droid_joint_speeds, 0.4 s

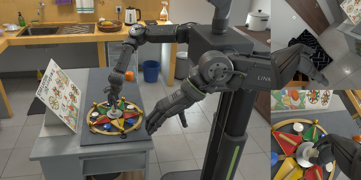R joints 86 30 -120 93 69 -71 136, 508 -156 80, -13 28 -95, 42 -85 -31, 24, tips 13 20 104, 20 57 105, 5 57 105, -9 36 47, -18 35 43. L joints 56 119 -39 125 105 -61 16, 358 431 426, 0 0 -100, -100 0 0, 81, tips 13 10 103, 18 -89 104, 3 -90 105, -11 -90 102, -24 -88 86. Torso joints 854. Base. Camera 488 894 830, -8 -85 -52, -100 10 0

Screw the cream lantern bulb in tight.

[0.16, -0.20, -0.26, -0.22, 0.59, 0.05, 0.84, 0.88, 0.000, 0.000, 0.000, 0.000, 0.000, 0.000, 0.000, 0.000, 0.000, 0.000, 0.000, 0.000, 0.000, 0.000, 0.000, 0.00, 0.00, 0.02, 0.00, 0.00, -0.01, 0.01, 0.00, 0.000, 0.000, 0.000, 0.000, 0.000, 0.000, 0.000, 0.000, 0.000, 0.000, 0.000, 0.000, 0.000, 0.000, 0.000, -0.003, 0.000, 0.000, 0.000]
